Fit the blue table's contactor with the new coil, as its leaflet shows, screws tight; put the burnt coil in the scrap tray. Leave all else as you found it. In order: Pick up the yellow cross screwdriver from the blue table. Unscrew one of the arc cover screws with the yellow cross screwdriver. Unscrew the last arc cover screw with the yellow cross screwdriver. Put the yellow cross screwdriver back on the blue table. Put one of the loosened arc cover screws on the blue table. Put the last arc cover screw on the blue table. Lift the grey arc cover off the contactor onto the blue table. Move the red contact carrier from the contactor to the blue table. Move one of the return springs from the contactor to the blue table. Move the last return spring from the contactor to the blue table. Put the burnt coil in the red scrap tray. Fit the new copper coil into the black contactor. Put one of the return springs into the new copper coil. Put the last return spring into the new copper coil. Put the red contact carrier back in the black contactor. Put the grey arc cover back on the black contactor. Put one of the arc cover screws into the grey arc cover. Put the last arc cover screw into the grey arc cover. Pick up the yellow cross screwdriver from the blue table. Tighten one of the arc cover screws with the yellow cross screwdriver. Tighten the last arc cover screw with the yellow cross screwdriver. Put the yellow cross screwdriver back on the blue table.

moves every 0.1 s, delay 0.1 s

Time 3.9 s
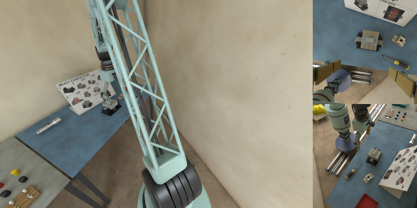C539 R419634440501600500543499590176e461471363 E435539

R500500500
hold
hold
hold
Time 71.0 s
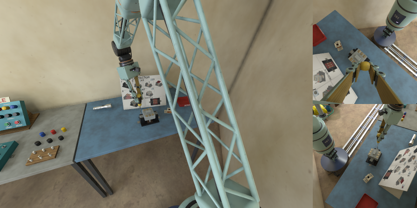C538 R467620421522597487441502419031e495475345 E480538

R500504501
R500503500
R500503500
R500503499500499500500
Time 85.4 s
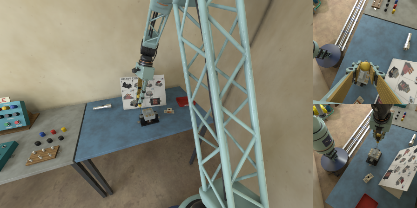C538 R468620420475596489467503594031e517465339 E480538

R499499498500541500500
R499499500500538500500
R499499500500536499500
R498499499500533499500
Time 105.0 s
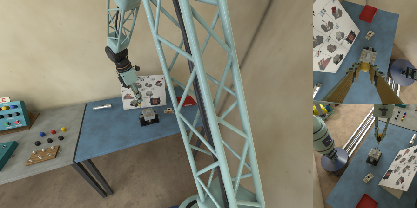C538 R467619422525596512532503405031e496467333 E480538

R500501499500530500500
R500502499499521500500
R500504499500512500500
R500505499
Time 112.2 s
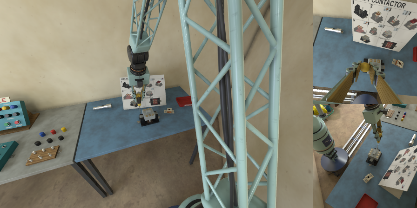C538 R467619421492596527598503519031e511457321 E480538

R499500501500524500500
R499500500500525499500
R500500501500526499500
R499500501500528499500
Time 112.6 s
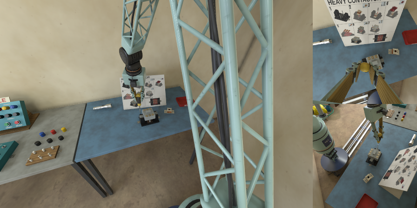C538 R467619421502596528598503481031e507458321 E480538

R499500501500530500500
R500500501500532500500
R500500501500535500500
R500501501500538499500
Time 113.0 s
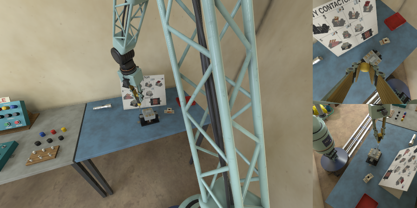C538 R467619421514596523579504438031e501462325 E480538

R501500501500540499500
R501500501500542499500
R501501500500540500500
R500502499500536500500
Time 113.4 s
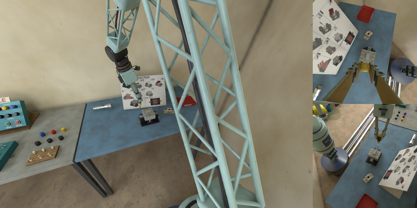C538 R467619422525596511528503404031e495468333 E480538

R500501498500528500500
R500502498500519500500
R501504499500509500500
R500505499
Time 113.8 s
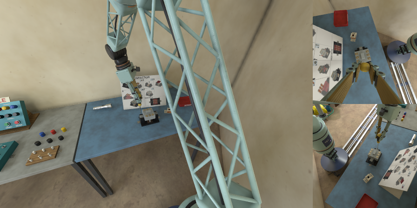C538 R467620421528596501490504401031e494471338 E480538

R500504498500494500500
R500503498500486500500
R501502498500475500500
R502502499499467500500
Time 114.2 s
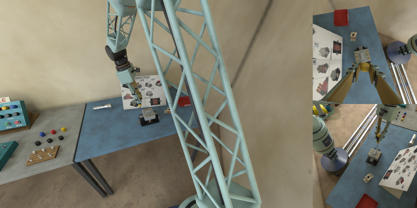C538 R467621420527596505505504400031e494469334 E480538

R502502499499461500500
R502502500499457499500
R502502501498458499500
R502502502498461498500
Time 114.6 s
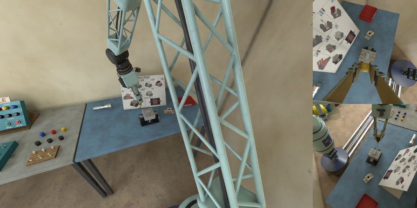C538 R468621420519596521561505421031e500462326 E480538

R501502501499464498500
R501502500500468498500
R500502501499470498500
R500502502499472498500
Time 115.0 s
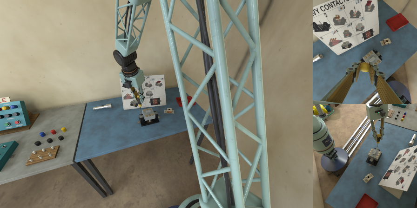C538 R468621420506596528593505464031e506459322 E480538

R500502501500474498500
R501502500500475498500
R500502501500476498500
R501502501500478499500
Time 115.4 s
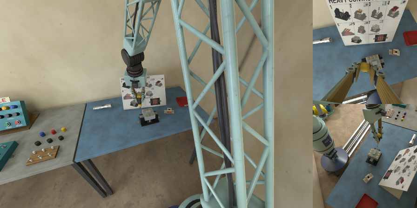C538 R468621421495596527600504504031e511457321 E480538

R501502501501479499500
R500502501501478498500
R500502501501478498500
R500502501501478499500
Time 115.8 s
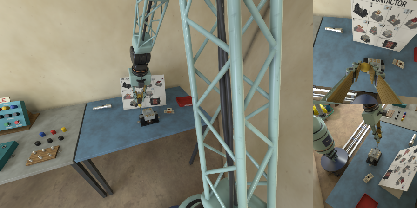C538 R468621421486596524593504537031e514457323 E480538

R500502501501478499500
R500502501501477499500
R500502501501476499500
R501502502501474499500
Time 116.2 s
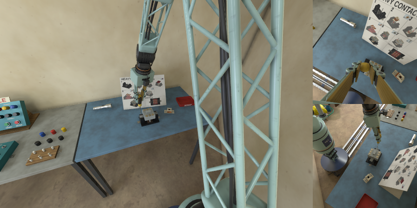C538 R468621421479596518574504567031e517458326 E480538

R500502502501473499500
R500502502501470499500
R499502502501468499500
R499502502501466499500
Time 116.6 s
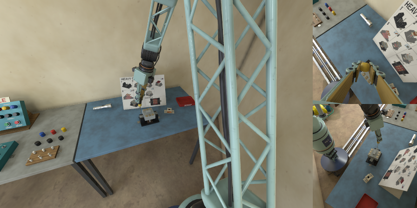C538 R468621421473596507538504592031e518462333 E480538

R499502502502462499500
R498502501502460500500
R498502501502461500500
R499502499502463500500
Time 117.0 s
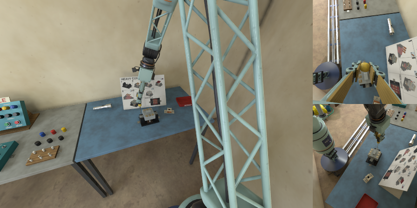C538 R468621422473596490481505598031e517467342 E480538

R500502498502471500500
R500502498502481500500
R500502499501490500500
R500502499501496500500
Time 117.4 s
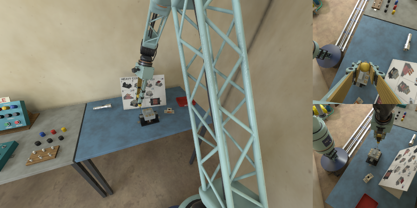C538 R468621421478596482446503584031e515470346 E480538

hold
hold
R499500500
R499498500
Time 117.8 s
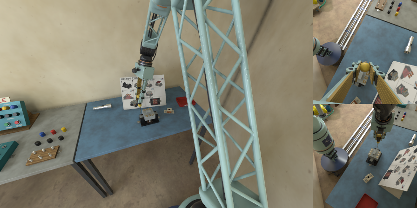C538 R468621421478596482444503583031e515470345 E480538

R499494500
R499487500
R500477500
R501470500499501500500
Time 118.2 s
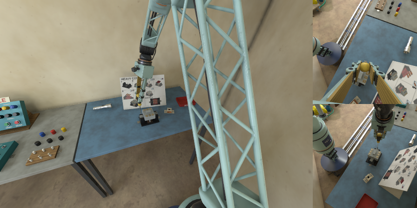C538 R468615421479596483444502583031e515467342 E480538

R503470500498504500500
R506475500498507501500
R512485499497513502500
R518494499495520502500
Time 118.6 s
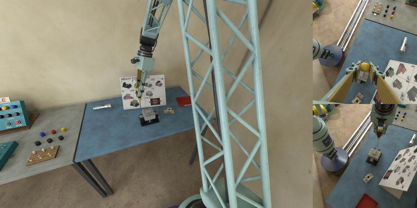C538 R470605421477596483451503587031e519464337 E480538

R523504500493526503500
R527512500491530503500
R529516499490532503500
R530516499489533503500
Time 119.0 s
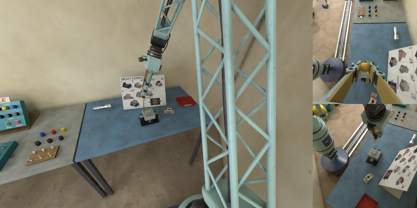C538 R480607420465593484491513599031e529463338 E480538

R530516499488533503500
R530516499487532504500
R530516499485531504500
R530516498484530504500
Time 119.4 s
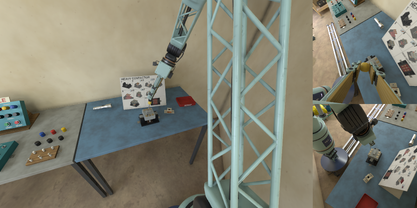C538 R493615420452587488538533587031e540465342 E480538

R530516499483529503500
R530516499482529503500
R530517499481529504500
R529517499480528505500
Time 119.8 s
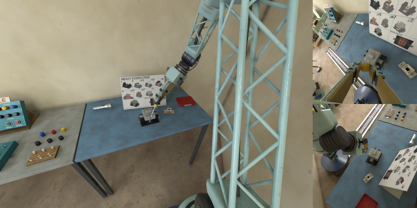C538 R506622419441580490567555549031e551469348 E480538

R530516499479527505500
R530516499478526505500
R530517498478525505500
R529517499477525505500
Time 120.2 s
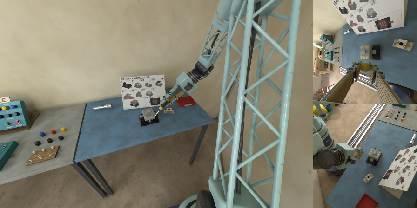C538 R519629419430571493572570498031e565476356 E480538

R529516499476524506500
R530516499475523506500
R530517499474522507500
R530517499473522507500
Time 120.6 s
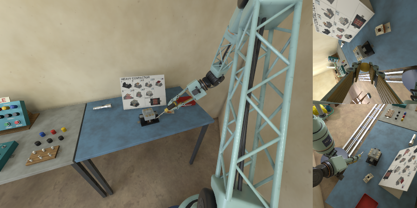C538 R533636418421562495555565447031e580486363 E480538

R530517499473521507500
R529516499472519507500
R529517499472518507500
R528518499472517507500
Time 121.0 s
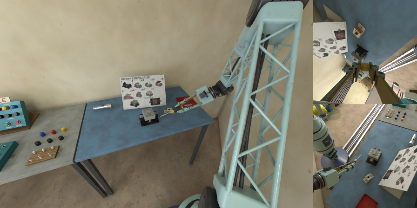C538 R546644418414551497526539411031e597499370 E480538

R524520499476514507500
R520524500480511506500
R514528499485508504500
R509531499491505502500
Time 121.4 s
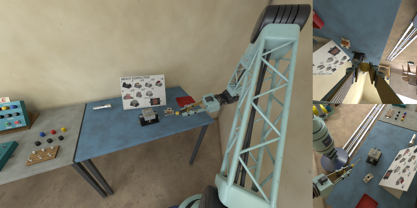C538 R556653417409540498505506400031e610514376 E480538

R503534500496502500500
R501535500
R500532500
R500527500
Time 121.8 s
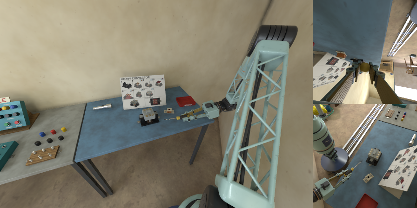C538 R558668417408538498503500400031e614527382 E480538

R500517500
R500508500500501499500
hold
hold
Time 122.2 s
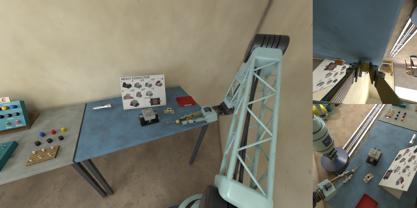C538 R557675417408539499501500400031e615531383 E480538

hold
R500500500500500501510
R500500499500500501504
R500500500500500500519
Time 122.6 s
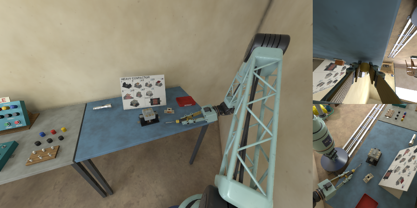C538 R557675417408539499501500400031e615531383 E480538

hold
R500500500
hold
hold
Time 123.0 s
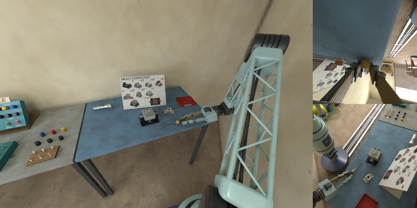C538 R557675417408539499501500400041e615531383 E480538

hold
hold
hold
R500495500
R500488500
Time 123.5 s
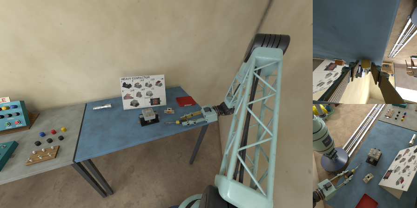C538 R557675417408539499501500400050e615530383 E480538

R497479501500500498500
R492473502501500496468
R482471504503499490500
R473474506504498485500
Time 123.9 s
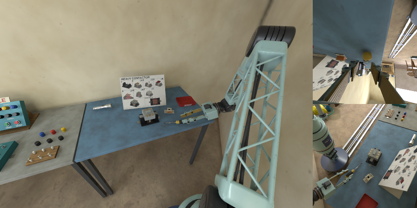C538 R555665417410544500501502400049e607516378 E480538

R464479508504496481500
R462485509504496478500
R461487509504496477500
R463488507504496478500
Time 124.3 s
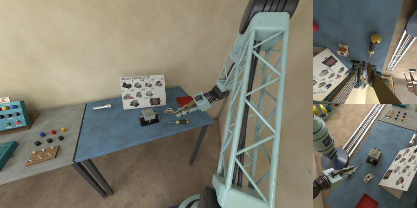C538 R540657421426567499507506400018e580492370 E480538

R465490508504496479500
R466491507504496479500
R466491507503496480500
R466491508503496480500
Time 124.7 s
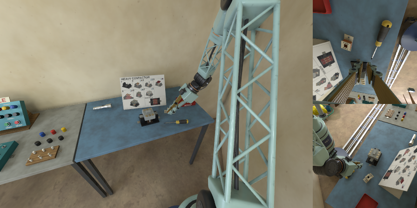C538 R524653424450587499516508402018e554479361 E480538

R467491508503495480500
R467491507502495481500
R468492508502495481500
R467493508502495481500
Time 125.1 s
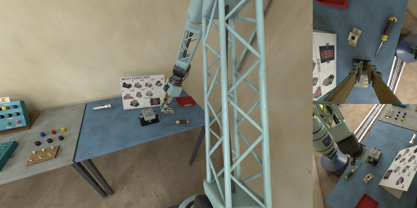C538 R510649428477597499525505403018e532474355 E480538

R470495506501496482500
R479502505501497487500
R489509503501498493500
hold
